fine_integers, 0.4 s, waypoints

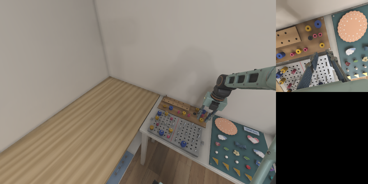R 559 92 69, -1 1 -100, 11 -99 -1, 34. Base. Camera -12 185 646, 60 45 -66, 60 -80 0
55879,9184,6901,-31311,-1734,128,3424,0,0,0

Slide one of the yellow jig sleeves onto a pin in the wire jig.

58539,8775,5144,-31330,-1740,-57,3424,15,8,0
